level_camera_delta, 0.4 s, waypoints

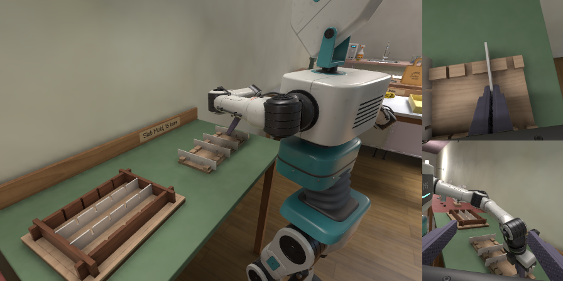R 393 213 1054, -91 7 -41, -42 -3 91, 128. L 110 496 1118, -37 90 23, 52 0 85, 3. Base. Camera 538, 1 44 90, 100 -2 0

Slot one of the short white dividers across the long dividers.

L496442497500500500497 B500500500
